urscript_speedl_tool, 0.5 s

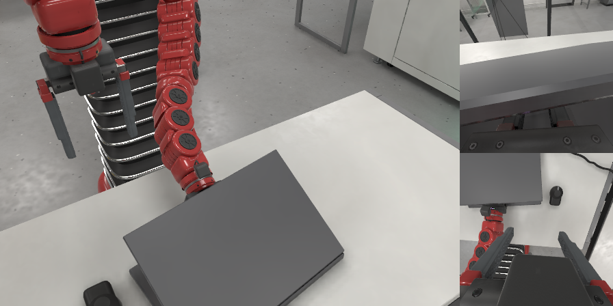R -190 364 450, 0 100 0, -86 0 -51, 80. L 4 645 449, 48 42 -77, -85 0 -53, 26. Camera 1439, -1 66 75, 100 1 0

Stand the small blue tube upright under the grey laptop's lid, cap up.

speedl(in_tool([0.001, 0.000, 0.000, 0.00, 0.00, 0.00]), a=5) # right
rq_move(0) # right
speedl(in_tool([0.000, 0.000, -0.002, 0.00, 0.00, 0.00]), a=5) # left
rq_move(113) # left
